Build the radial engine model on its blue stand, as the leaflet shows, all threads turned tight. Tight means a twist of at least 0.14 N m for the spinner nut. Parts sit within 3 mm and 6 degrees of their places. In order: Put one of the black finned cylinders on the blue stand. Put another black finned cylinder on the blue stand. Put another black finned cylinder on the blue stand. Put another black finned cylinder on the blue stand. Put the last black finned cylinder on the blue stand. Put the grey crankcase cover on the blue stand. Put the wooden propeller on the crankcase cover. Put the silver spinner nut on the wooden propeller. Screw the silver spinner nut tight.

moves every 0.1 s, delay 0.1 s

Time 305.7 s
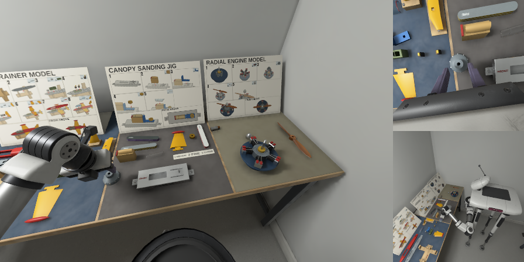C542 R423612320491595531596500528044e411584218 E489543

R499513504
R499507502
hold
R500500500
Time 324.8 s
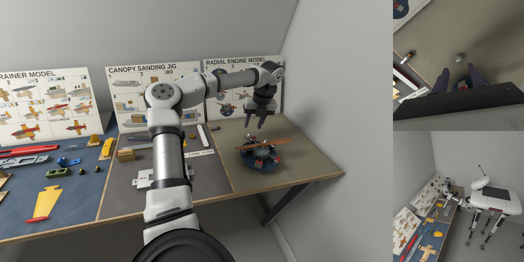C542 R560606372500600500599500487045e479551333 E489543

hold
R500500500
hold
hold
hold
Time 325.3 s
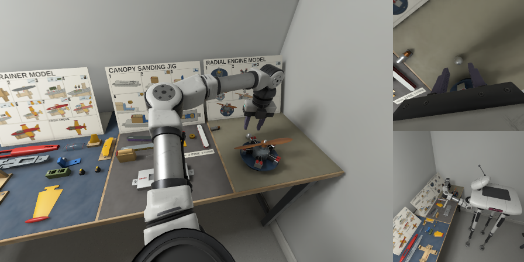C542 R560609373500600500600500492045e479552333 E489543

hold
R500506500500496500500
R500513501501491500500
R500519501501485500500
R500520501500482500500
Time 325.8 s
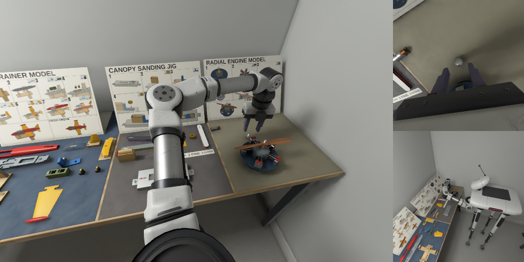C542 R560612373500600500600500501045e479552334 E489543

R500521500500486499500
R500520500
R500516500
R500510500500500500460
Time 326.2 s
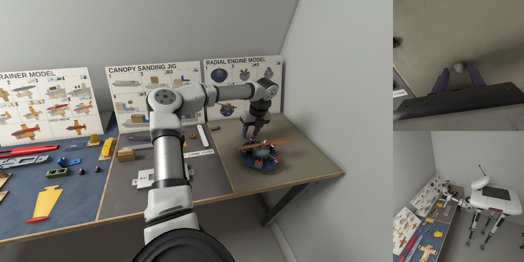C542 R560620373500600500599500517045e478555334 E489543

R500505500500500500460
R500502500500500500460
hold
R500500500500500500466
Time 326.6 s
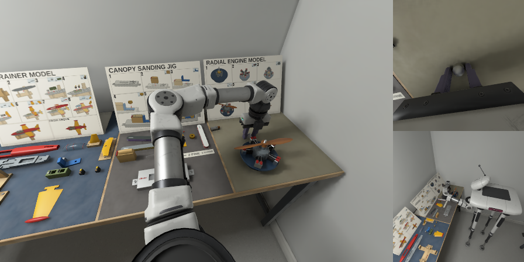C542 R560623373500600500599500517027e478557335 E489543

hold
hold
hold
hold
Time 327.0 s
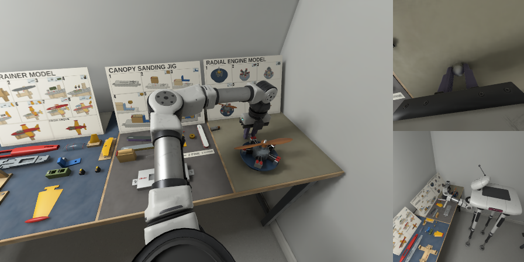C542 R560623373500600500599500517025e478557335 E489543

hold
R500488499500497500500
R500475498500493500500
R501460493500484500500
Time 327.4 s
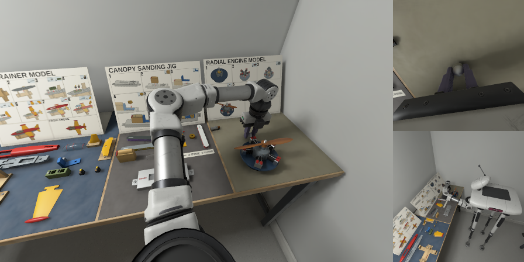C542 R560621373500600500598500518025e478556334 E489543

R502452487500475500500e500475492
R502452478500469500500e498481493
R502457471500466500500e496485493
R503466463500465500500e495490495
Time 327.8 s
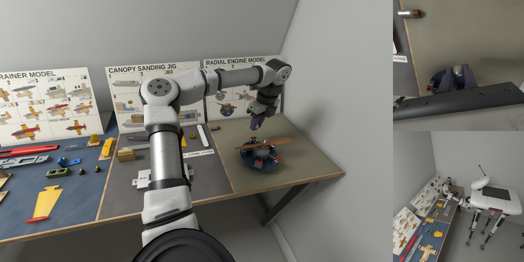C542 R561600366500600501584500555025e478547332 E489543

R504472457499466500500e495488494
R504480456499470500500e496495497
R503486459499475501500e498497498
R503495466499482500500e498496498
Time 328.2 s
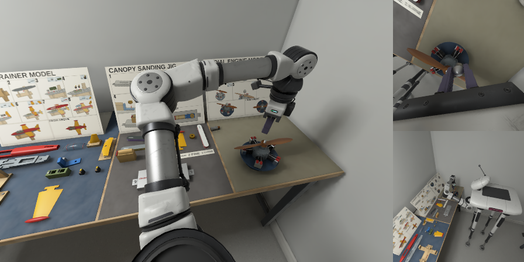C542 R562589348499600501550500586025e475542329 E489543

R502502475500489500500e498495497
R501505486500495500500
R501505495
hold
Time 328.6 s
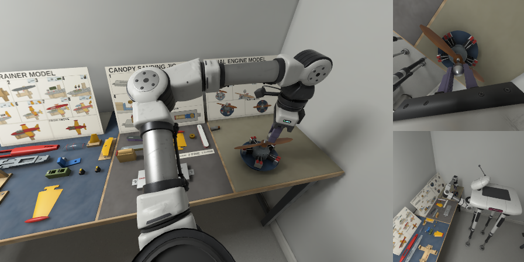C542 R563590339498600501537500593025e474541328 E489543

hold
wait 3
R499501501
R497502502
R496502503499500500500
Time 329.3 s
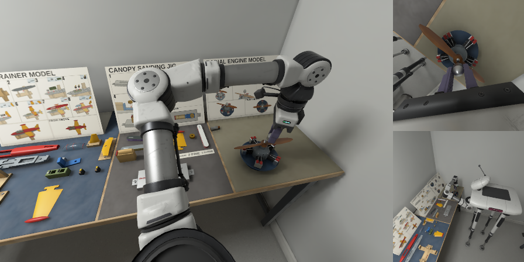C542 R563590340498600501538500593025e474541328 E489543

R496502503
R495503503
R495503503
R497503502
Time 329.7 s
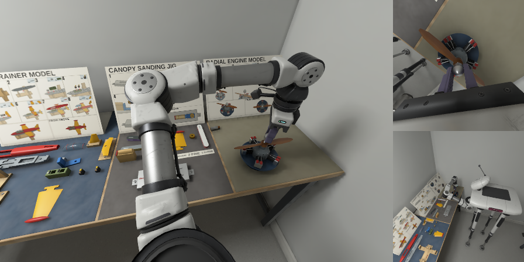C542 R561591341499600500538501593025e473542328 E489543

R499504501
R499504500
R500504500
R500505500
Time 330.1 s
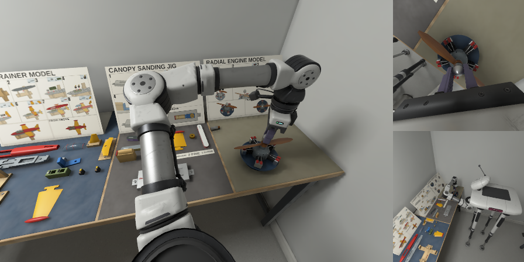C542 R560593341499600500538501593025e472543328 E489543

R500506500
hold
R500500500
hold
hold
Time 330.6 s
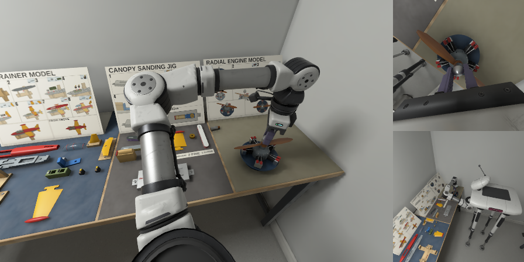C542 R560594341498600500538501593025e472543329 E489543

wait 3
R500500500500524500500
R500500500499547500500
R500501499499557500500
R500501499500558500500e501522508
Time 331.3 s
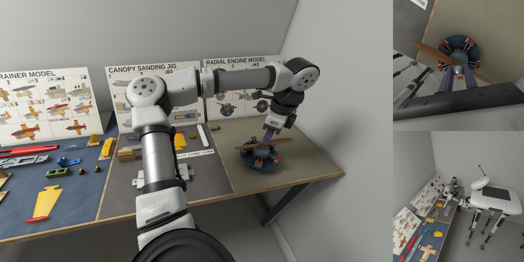C542 R560594341499600500566501575025e472546330 E489543

R500501499500559500500
R500501499499559500500e500510503
R500501499499559500500e500503501
R500501499500559500500
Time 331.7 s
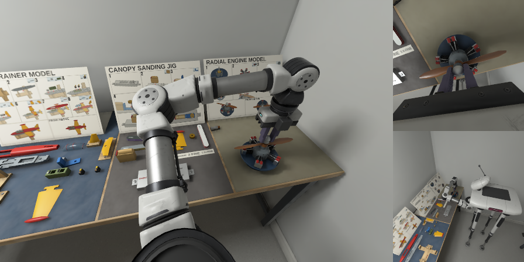C542 R560594341499600500600501499025e472553332 E489543

R499501500500559500500e499501500
R499501500499558501500
R499501500500558501500e500497499
R500501500500559501500e499498499
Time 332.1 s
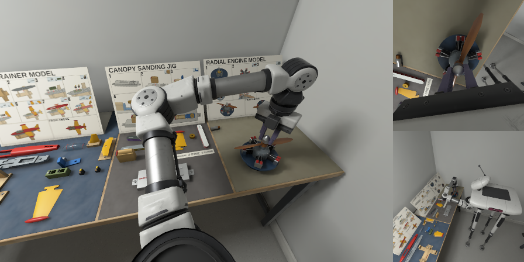C542 R560594341500600500565500424025e472554333 E489543

R500501500500559501500
R500501500500559501500e500500500
R500501500499558500500
R500501500499558500500e499496499
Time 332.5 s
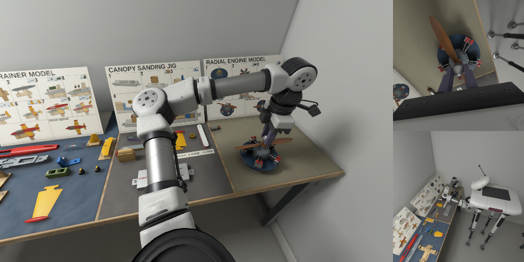C542 R560594341500600500495500400025e472554332 E489543

R500501500500559501500
R500501500500559501500e501496499
R500501500499559501500e500497499
R500501500500558500500e501500500
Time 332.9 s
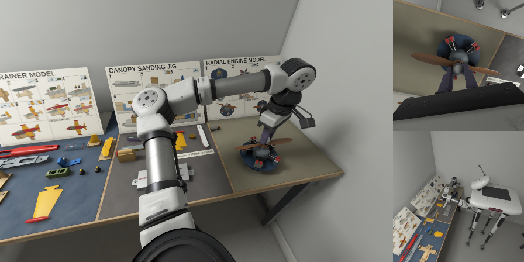C542 R560594341500600499415500447025e472554332 E489543

R500501500500558500500e501500500
R500501500500559501500
R500501500500559501500e502500501
R500501500499559501500e501498500
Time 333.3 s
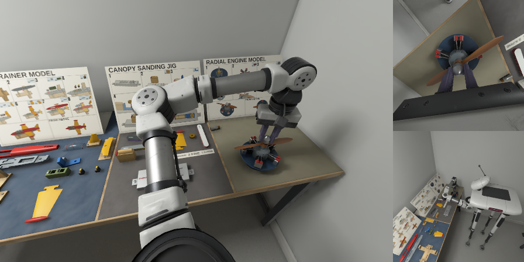C542 R560594341500600499402500519025e472554333 E489543

R500501500500559501500
R500501500500555501510
R500501500500535500500
hold
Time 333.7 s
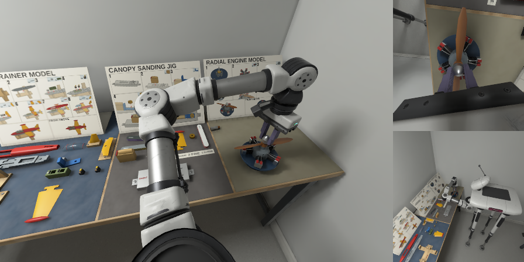C542 R560594341499600499459501591025e473556333 E489543

hold
hold
hold
R499500500500476500500
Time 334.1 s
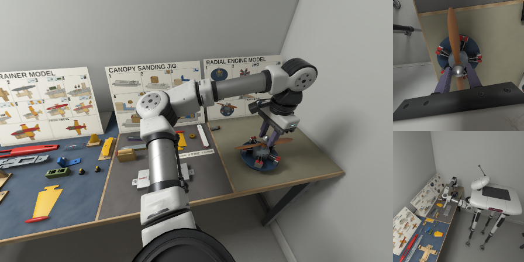C542 R560595341499600499469501595035e473557334 E489543

R499500500500452500500
R499499500500441500500
R500499500500441500500
R500500499500441500500
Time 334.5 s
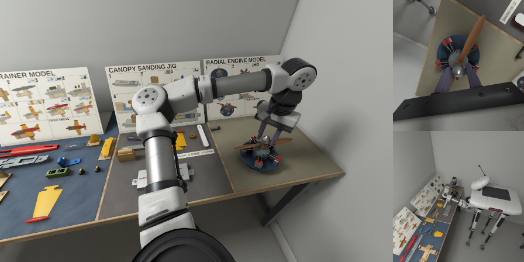C542 R560595341499600499417500556035e472553332 E489543

R499500499500440500500e496478491
R499500499500440500500e497484493
R499499500500441500500e498494497
R500500500500441499500e499501500
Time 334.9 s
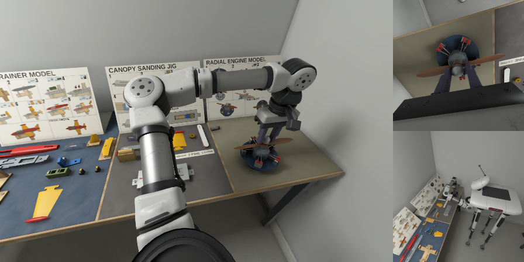C542 R560595341499600499402499482035e471545329 E489543

R500500500501440499500e499500500
R501500499501440500500e500500500
R501500499500441500500e501500500
R501500499500441500500e500500500
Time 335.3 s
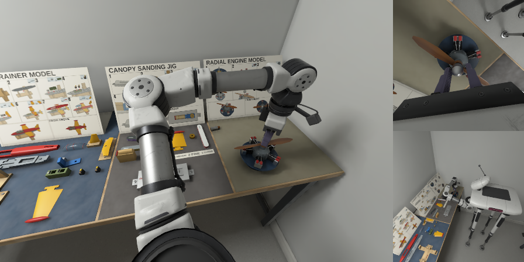C542 R560595341500600500450500413035e470545329 E489543

R500499499500441499500e500500500
R501500499500441500500e500499500
R501500500500440500500e501499500
R501500500500440500500e501500500
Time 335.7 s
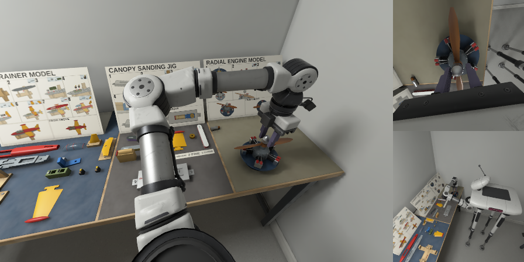C542 R560595340500600500544500410035e471545329 E489543

R500500500501441500500e501500500
R501500500501441500500e501499500
R501500501500440500500e501500501
R501500501500440499500e501501501
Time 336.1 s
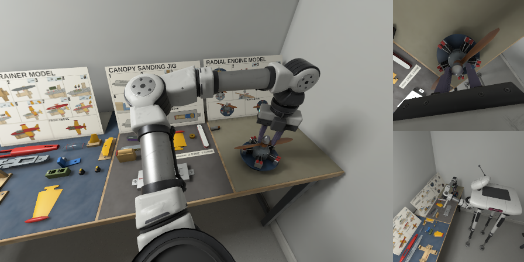C542 R560594340499600500597501476035e471545329 E489543

R500500501500441500500e501501501
R500500501500441500500e501496498
R500500501500444500466e501500500
R500500500500464500500
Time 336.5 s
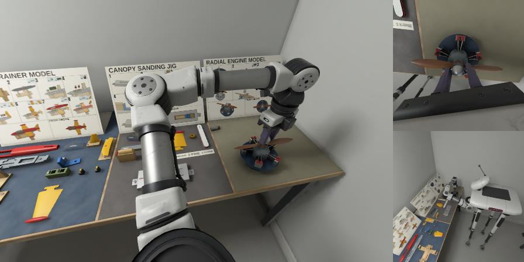C542 R560595341499600499587501550035e472544329 E489543

hold
R500500500e500502501
Re500503501
hold
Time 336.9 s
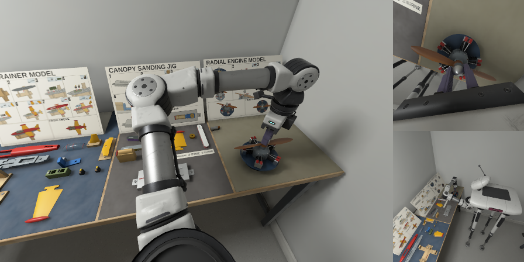C542 R560595341499600499567502574026e472545329 E489543

R500500500501504500500
R500500500500524500500
R500500500500547500500
R500500499500558500500e501521508
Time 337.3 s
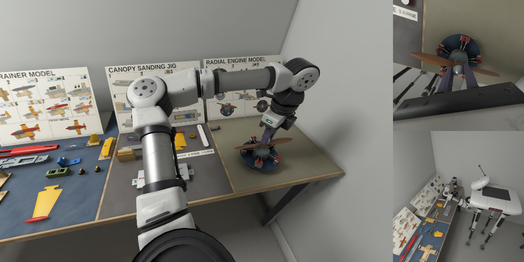C542 R560594341499600499582501557026e472546330 E489543

R501500499500560500500
R501500499499560500500e501514505
R501500499499560500500e499503501
R501500499500561500500
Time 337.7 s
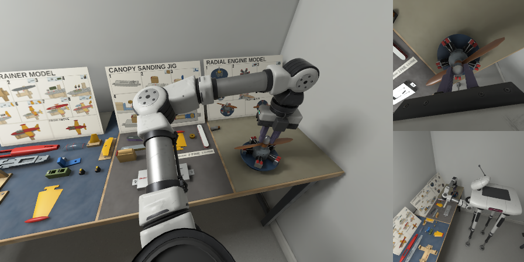C542 R560595341499600500596501473026e472554332 E489543

R500500499500561500500e498499499
R501500499499561500500
R501500499499560500500e498496498
R501500498499560500500
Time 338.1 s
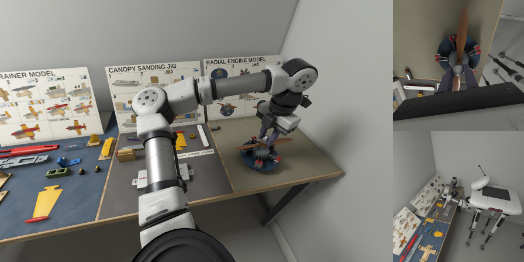C542 R560594341500600500540500408026e472554332 E489543

R500500498500561500500e498498499
R500500498499561500500e499500500
R500500498499560500500e500500500
R500500498499560500500e501500500
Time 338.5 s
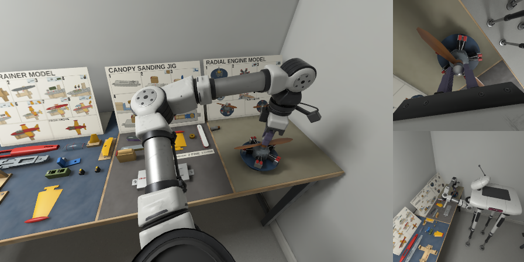C542 R559595341500600500455500411026e471554332 E489543

R500500498499561501500
R500500498499561501500e501498500
R500500498499561501500
R500500499499560501500e500496499
